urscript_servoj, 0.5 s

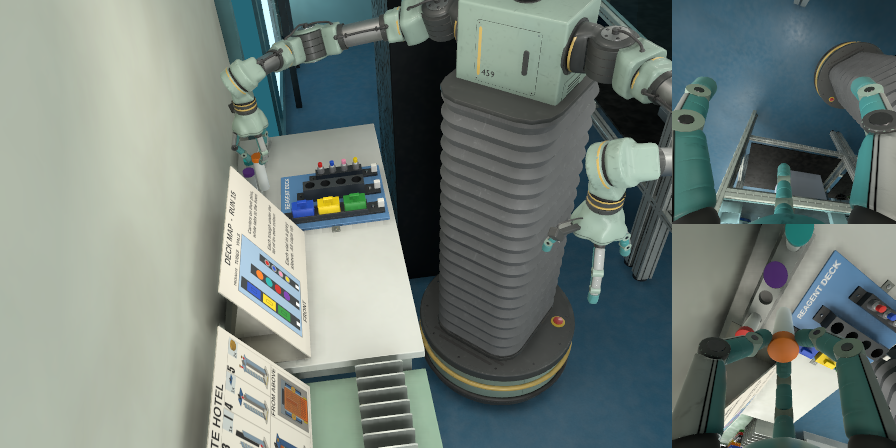R joints 64 62 -55 77 117 -121 -84, 505 -509 201, 0 -1 -100, -72 69 -1, 29, tips 0 -23 146, 19 11 146, -19 11 147. L joints 84 65 -75 105 -133 124 -93, 455 382 272, 0 0 -100, 0 -100 0, 142, tips 0 82 147, 71 -41 147, -71 -41 147. Torso joints 511. Base. Camera 1297 593 1136, -51 -53 -67, -65 75 -11
servoj([1.1193, 1.0808, -0.9619, 1.3415, 2.0392, -2.1167, -1.4727]) # right
rq_move(203) # right
set_thumb([0.000, -0.023, 0.146]) # right
set_index([0.019, 0.011, 0.146]) # right
set_middle([-0.019, 0.011, 0.147]) # right
servoj([1.4599, 1.1336, -1.3054, 1.8390, -2.3275, 2.1626, -1.6258]) # left
rq_move(0) # left
set_thumb([0.000, 0.082, 0.147]) # left
set_index([0.071, -0.041, 0.147]) # left
set_middle([-0.071, -0.041, 0.147]) # left
set_torso([0.511])
set_base([0.000, 0.000, 0.0000])

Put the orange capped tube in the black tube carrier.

servoj([0.9881, 1.3050, -1.0009, 1.9198, 2.0807, -1.9810, -1.2020]) # right
rq_move(230) # right
set_thumb([0.000, -0.015, 0.143]) # right
set_index([0.010, 0.006, 0.142]) # right
set_middle([-0.009, 0.005, 0.143]) # right
servoj([1.4598, 1.1305, -1.3067, 1.8338, -2.3284, 2.1621, -1.6278]) # left
set_base([0.000, 0.000, -0.0001])
